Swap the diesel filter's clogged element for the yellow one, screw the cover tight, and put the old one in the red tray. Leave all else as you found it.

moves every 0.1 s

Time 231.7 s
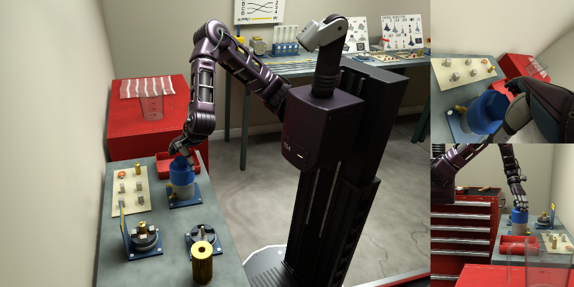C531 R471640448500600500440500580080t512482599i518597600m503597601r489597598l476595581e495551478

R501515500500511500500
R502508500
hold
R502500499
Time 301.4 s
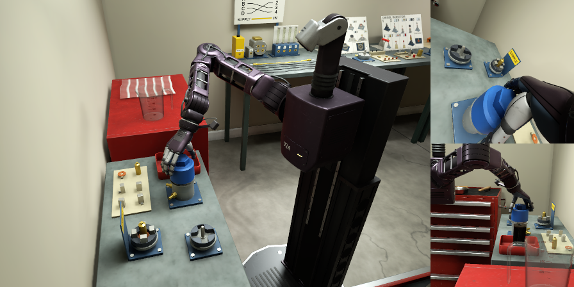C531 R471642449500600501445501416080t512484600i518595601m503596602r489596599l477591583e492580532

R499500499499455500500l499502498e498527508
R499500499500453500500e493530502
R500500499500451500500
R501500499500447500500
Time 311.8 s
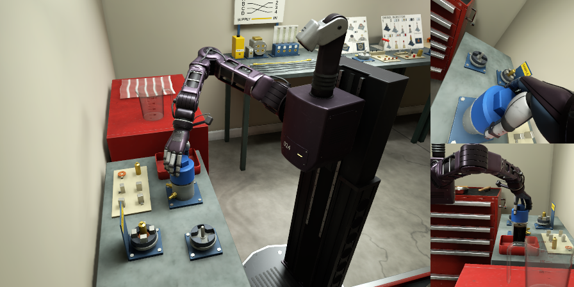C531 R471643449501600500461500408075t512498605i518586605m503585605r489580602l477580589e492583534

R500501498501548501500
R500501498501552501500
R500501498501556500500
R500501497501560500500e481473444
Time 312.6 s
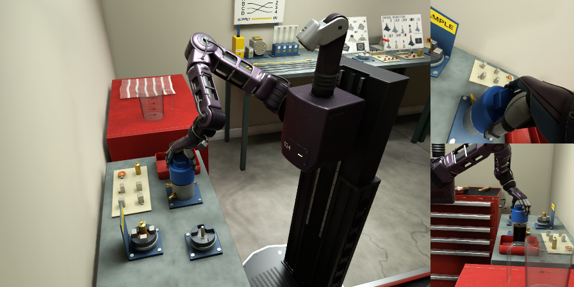C531 R471643448500600499406500534075t512498605i518586605m503585605r489580602l477580589e486562496

R499501500502552499500e521470437
R499501500501542499500e516483455
R499500501500529499500e510493472
R499500501500519500500
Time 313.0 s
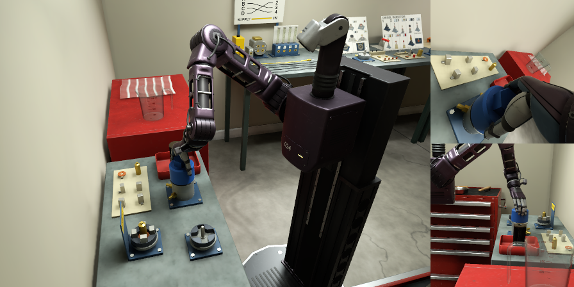C531 R471643448500600500441500581075t512498605i518586605m503584605r489580602l477580589e493553477

R500500501501509499500
hold
R500500501500501499500
hold
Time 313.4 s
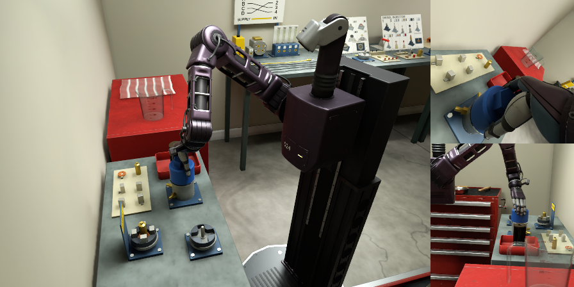C531 R471643448500600500448500585075t512498605i518586605m503584606r489580602l477580589e493553475

hold
R500500501500499499500t502538498i498476503m500486500
Rt501517501i499489502m500494500r500498500
R500500501500498499500t500499500i500501500m500501500r500501500
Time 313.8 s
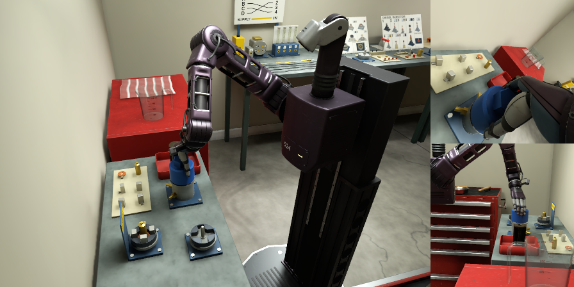C531 R471643448500600500448500585076t513496605i518586605m503584606r489579602l477580589e493553476

R500500501500497500500t500498500i500502500m501503500r500503500l500503499
R500500500500492500500t500497500i500504499m501505500r500505500l500504498
R500500500500487500500t500492497i500510495m500511496r500514497l500512493
R501500500500478499500t499489495i500511494m500508497r500514497l500512492
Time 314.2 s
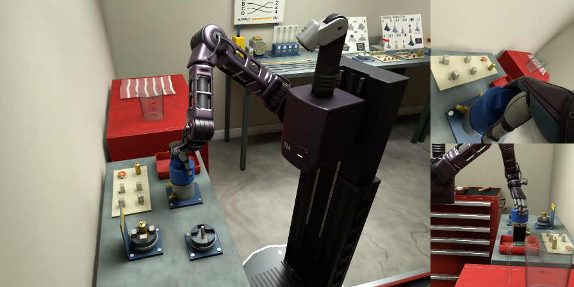C531 R470643448500600500437500578080t513489603i518593603m503592604r489589601l477588585e493553477

R501500500500468500500t499490494i500508495
R501500500500456500500t500496497i500501498m500502499r501504499l500503497e498498532
R501499500500447500500i500499500l500501500e494505547
R502500499500442500500t502501501e489518565
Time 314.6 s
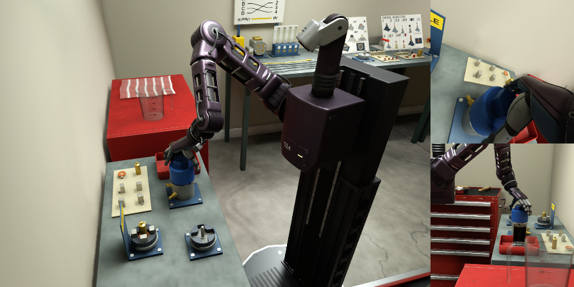C531 R470643449500600501403500526080t513483599i518593603m503596602r490596599l477594581e493552489

R502500499499440500500e487536579
R501500499499440500500i500503498e491552587
R501499500499441500500t499500500i500503497e499560582
R500500500500444501500i500504496e507552565
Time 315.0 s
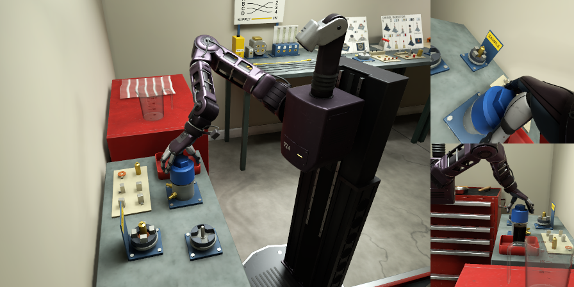C531 R471643449501600500415501447080t514483600i517594602m503596602r490596599l477594581e489570520

R500500500500447501500i500502498
R500500499500451500500e510515526
R500499499499454500500e505517516
R499499499499456500500e499526512
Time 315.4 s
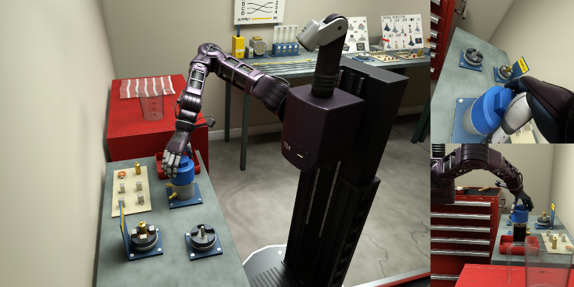C531 R471643449500600500465501406080t513483600i517596600m503596602r490596599l477594581e492579532

R499500499500455501500e493532504
R500500499500453500500e489530496
R501500499500450500500
R502499499499444500500
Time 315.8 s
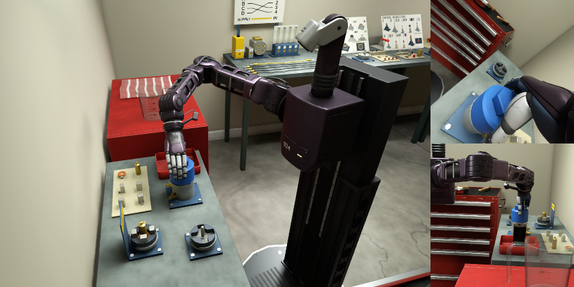C531 R470643449500600501528501404080t513483600i517596600m503596602r490596599l477594581e488590531

R502499499499441500500
R502499498499440500500e479502459
R501500498500443500500e482491455
R502500498500450500500e489466451
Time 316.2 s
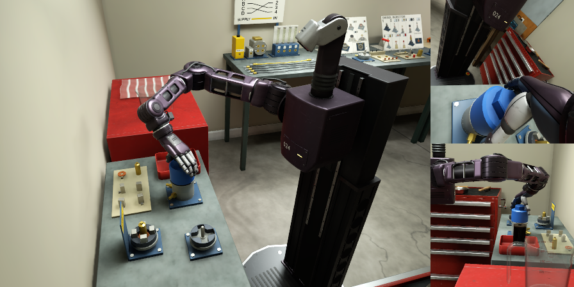C531 R470643448501600499588499453080t513483600i517596600m503596602r490596599l477594581e481591516

R502500499501461500500e497452451
R500498500500474501500e503455460
R500499501500484501500e505470473
hold
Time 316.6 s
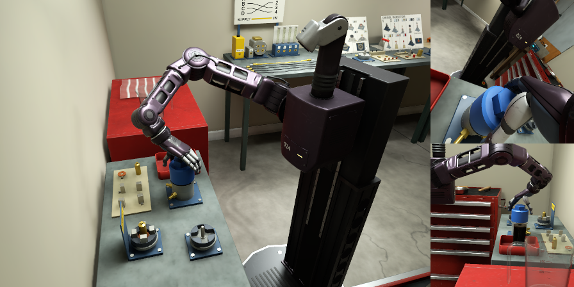C531 R470643448501600499599499484080t513483600i517596600m503596602r490596599l477594581e480575500

hold
hold
hold
Rt500504502i500496503m500495503r500494503l500494505
R501499499500502501500t500511505i500489505m500487503r500487503l500487508
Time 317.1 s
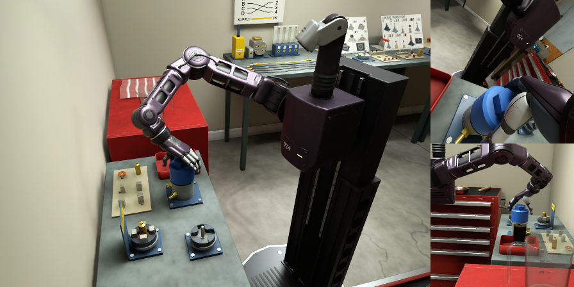C531 R470643448500600500599499485080t513484600i517595601m503595603r490595600l477593582e481574499

R501499500500506500500i500487504r500487502e500504508
R501499500500510500500t500510503i500488503m500489501r500493501
R501500500500518500500t500502500i500501500m500500501l501500500e500510520
R501500500500527500500t501517502i500495502m500497501l500502499e502513530
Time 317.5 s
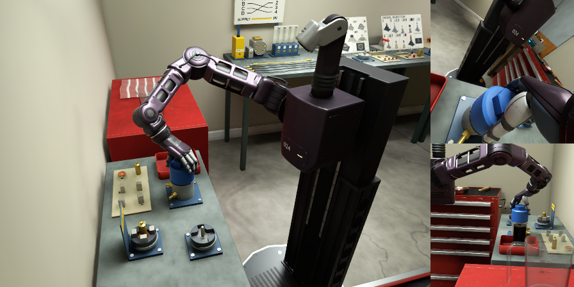C531 R470643448500600500596500471079t513493604i518586605m504584605r490583602l477582589e481576503

R501500500500541500500t501533501i499485503m500492501e506520545
R501500500500553500500t502540499i499477503m500489500e512524555
R502500500500560500500m500488500e517524556
R502500499500560500500t503543498i499472502m500482499r500494500l500495502e520517548
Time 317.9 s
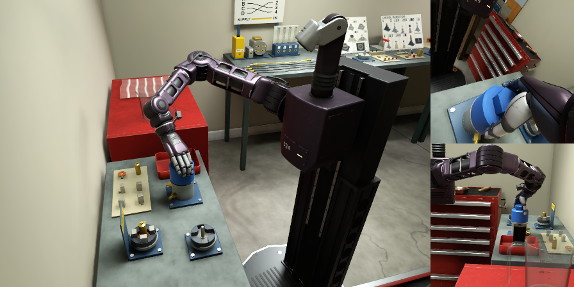C531 R470643449500600500559500419075t512497605i518586605m503584606r490583602l477583588e485584522

R502500499500556501500
R501500499500552501500t504543497
R501501499500547500500r500495500e513490515
R502501499500545499500e507500509
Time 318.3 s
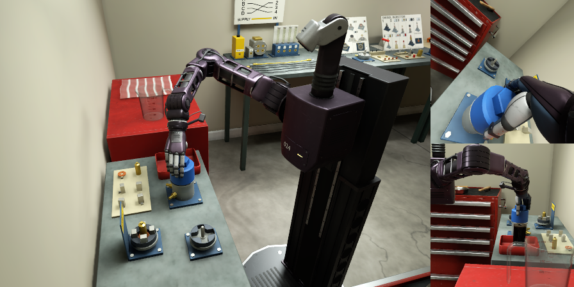C531 R470643449499600500490500400075t513497605i518585605m503584606r490579602l477576591e491583533

R502501498500544499500e501511505
R501501499501548500500e495516499
R501501499501554500500r501495500
R501500498500559500500
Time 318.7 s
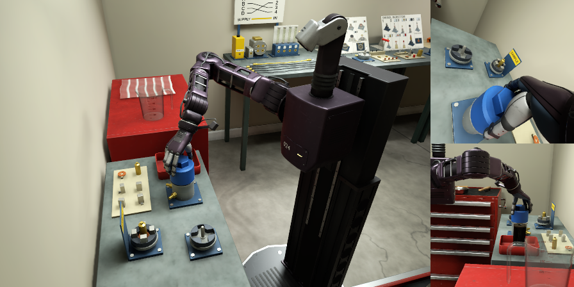C531 R471643449500600500433500426074t513497605i518585605m503583606r489579602l477575591e490587532

R501500498500561500500e480476454
R501500498501562500500e482458437
R500500498502562500500e492442424
R500500499502562500500e503440418
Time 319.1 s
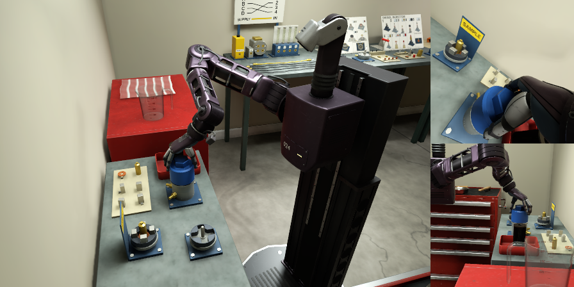C531 R471643448501600499400501499074t512497605i518584605m503583606r489579602l477576591e484573511

R500500500502562500500e513447419
R500500500502558499500e519459428
R500500500502550499500e520471441
R500500500501539500500e517482457
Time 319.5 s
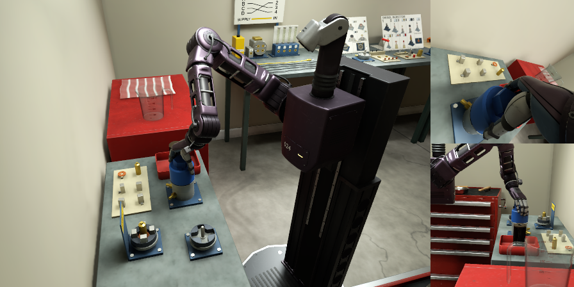C531 R471643448500600500427500569074t513497605i518584605m503583606r489578602l477576591e490556483

R500499500501527500500e511491473
R500499500500516499500
R500500500500507499500
hold
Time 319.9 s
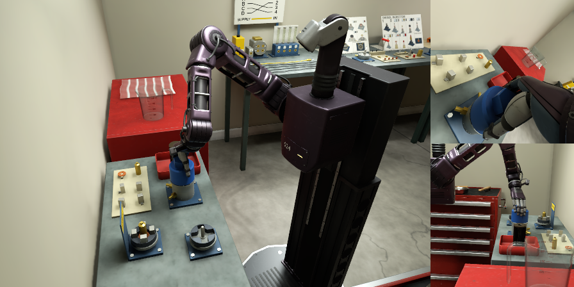C531 R471643448500600499448500585074t513496605i518584605m503583606r489578602l477577591e493554476

Rt502544497i498474501m502483498r501495501
hold
Rt501533500i498481502m501487499r501496500
Rt500511501i500494501m500496500r500499500l500501500
Rt500499500i500502500m499502500r500502499
R500499499500498500500t500498500i500503500m500504501r500504500l500503499
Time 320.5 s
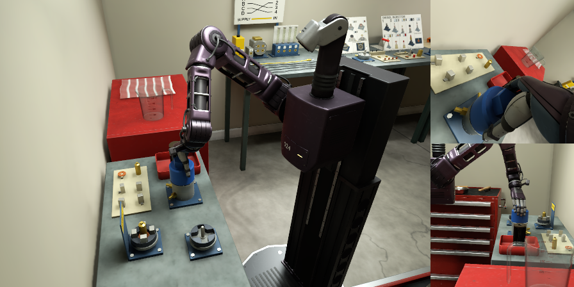C531 R470644449500600500448500585077t513494604i518585605m503583605r489578602l477577591e493554476

R501499499500497500500t500497499i500505499m500506500r500506500l500504498
R501500499500492500500t500491495i500510495m500511496r500515497l500515491
R501500500500487500500t500490494i501511494m500509496r500514497
R501499500500478500500t500492496i500508495r500511497
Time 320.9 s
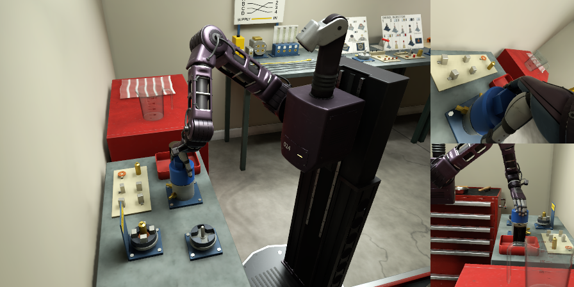C531 R470644449500600500439500580080t513485601i518593602m503593603r489592600l478587586e493553477

R501499500500469500500t500498499i500504497m501502499l499506496
R502499500501456500500l499505496
R502500499500446500500i500502499l499503498e495504545
R502500499500441500500l499503498e489518564
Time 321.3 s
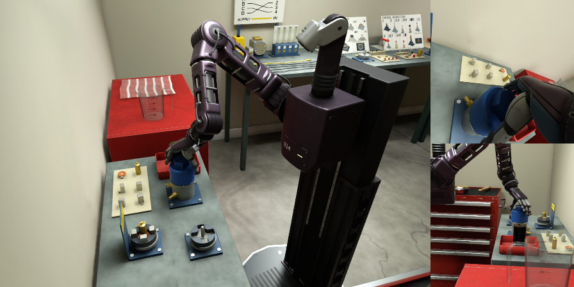C531 R470643449500600501406500535080t513484600i518594602m504595602r489596599l477592583e493552488

R501500499499440500500e486537581
R501500500499441500500i500501499l500501499e491552587
R501499500499441500500i500501499e500559582
R500499500500444501500l500499500e507552565
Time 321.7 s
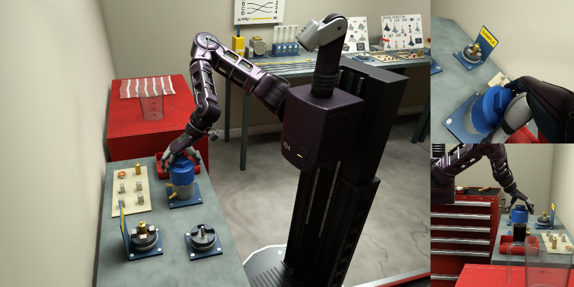C531 R471644448501600500410501456080t513484600i517594602m504595602r489596599l477594581e489570520

R500500500500447501500i500503498
R500500499500451500500e510515526
R499499499499455500500i501504497e505516515
R499499499499458500500i501505497l500500501e499524510
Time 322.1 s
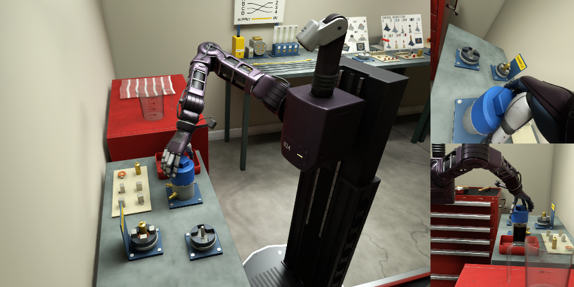C531 R471644449500600501458501409080t513484600i517594602m504595602r489596599l476593581e492579532

R499500500500457500500i500504498
R500500500500455500500i500503498
R501499498499452500500
R502499498499447500500i500502499
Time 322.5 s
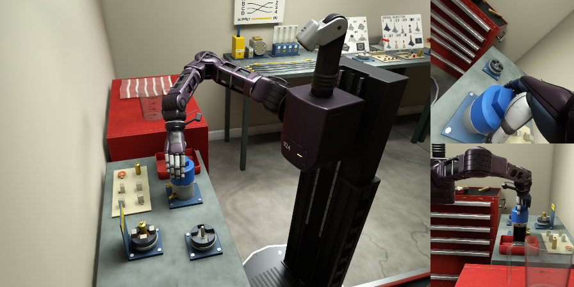C531 R470643449500600501517501401080t513484600i518594602m504595602r489596599l476593582e489587530

R502500498499445500500
R502500499499450500500e482504467
R501500499500459500500i500501499
R501499499500471501500i500501499
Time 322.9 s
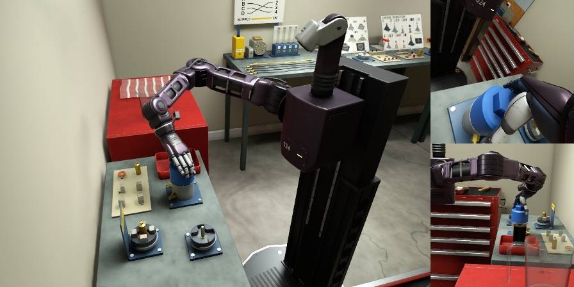C531 R470643449501600500575499433080t513484600i517595602m504595602r489596599l476593582e482589519

R502499499500481501500
R502500500i500503498
hold
hold
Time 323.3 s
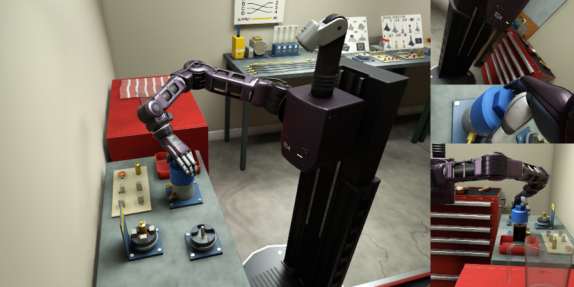C531 R470644448500600499585500447080t513484600i517593603m504595602r489596599l476593582e481590515

R501499500500500500500
hold
Rt500502501i500501499m500498501r500497502l500498502
Rt500511505i500485503m500488503r500487503l500487508
R501500499500502500500
R501500499500505500500t500510503i500490502m500490502r500489501
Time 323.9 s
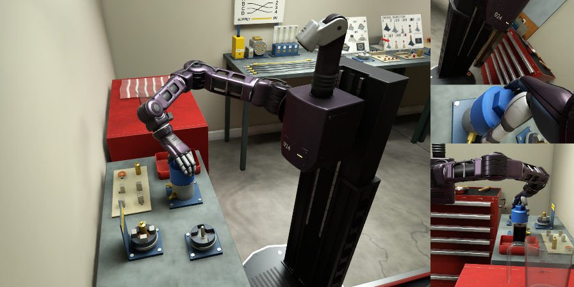C531 R470643448500600499584499446080t513491603i517584605m504586605r489586602l476583588e481590515

R501500500500508500500t500508501i500506499m500494501r500494500
R500499500500515500500t500499500i500500501m500499501r500494500l501497501
R501499500501523500500t501514503i500484502m500494501e508496517
R501500500501535501500t501530502i499472501m500489500
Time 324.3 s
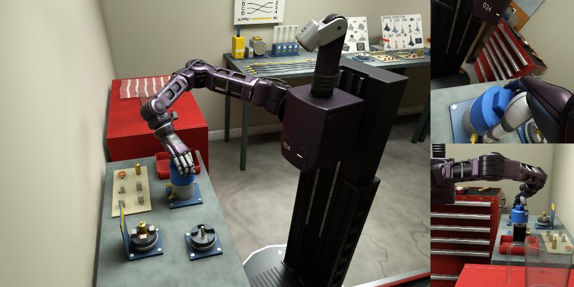C531 R470643448500600500572500431079t512493604i518585605m504584606r489579602l477578590e482589519

R501501500500546501500t502542499i499471500m500486499r500498500
R500501500500553500500i499475500e520493533
R500500500499554500500t503544499i499472499m500484499r500493501l500498501
R501500499500552500500i498470499
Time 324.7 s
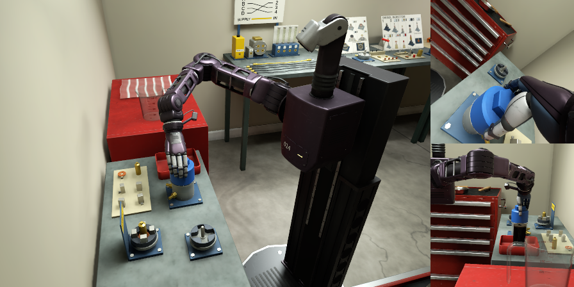C531 R470643449500600501514501401074t512496605i519583605m504583605r489578602l477578591e489586531

R501500499499547500500e511493513
R501501500500544500500e505499507
R501501500500545500500
R501501500500547500500
